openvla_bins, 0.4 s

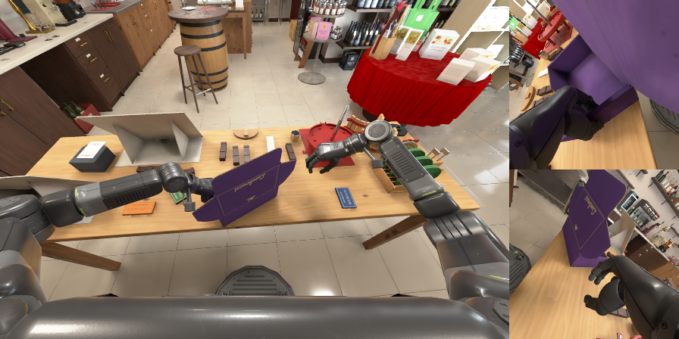R 238 2 650, -17 60 78, -98 -19 -7, 28, tips 15 25 124, 24 68 125, 6 68 125, -10 41 66, -21 39 59. L -167 132 682, -12 66 75, -88 29 -39, 3, tips 19 -34 124, 25 -53 124, 9 -53 123, -10 -44 55, -22 -42 51. Base. Head 0 52. Camera 1464, 0 -62 -79

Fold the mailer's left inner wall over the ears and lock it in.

128 128 128 128 128 128 76 128 128 128 128 128 128 128 128 128 128 128 128 128 128 128 142 145 114 128 92 83 1 128 128 128 128 128 128 128 128 128 128 128 128 128 128 128 128 128 128 128 128
